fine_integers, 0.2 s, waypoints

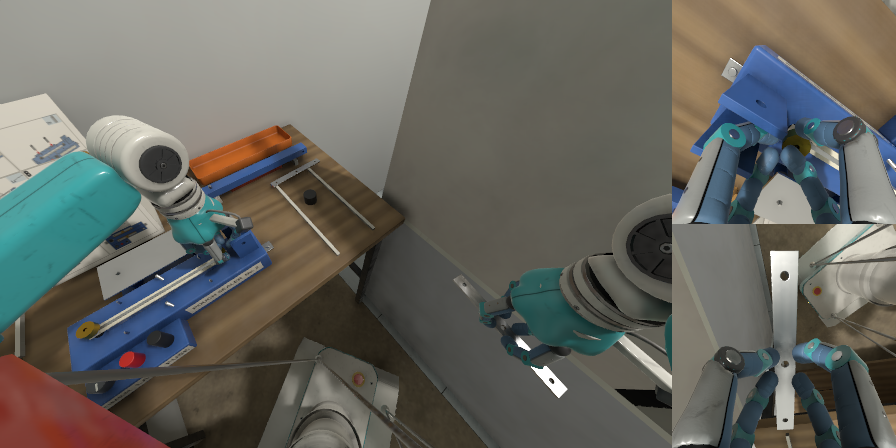R 281 -174 126, 0 -1 -100, -8 100 -1, 20, tips 0 -14 122, 19 0 123, 0 19 123, -16 0 123. L 265 300 81, 1 0 -100, -64 -77 0, 24, tips 0 22 122, 14 0 121, 0 -15 121, -6 0 115. Base. Head 20 55. Camera 143 25 455, 54 20 -82, 34 -94 0
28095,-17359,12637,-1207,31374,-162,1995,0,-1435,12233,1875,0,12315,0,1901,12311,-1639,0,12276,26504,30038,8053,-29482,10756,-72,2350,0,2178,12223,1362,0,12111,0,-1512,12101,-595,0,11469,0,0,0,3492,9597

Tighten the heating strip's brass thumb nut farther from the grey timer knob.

28094,-17358,12649,-1208,31378,-161,458,0,-663,11820,600,0,11690,0,599,11676,-377,0,11639,26508,30008,8040,-29479,10769,-79,3502,0,2478,12323,2196,0,12238,0,-2266,12259,-2095,0,12269,0,4,3,3486,9597
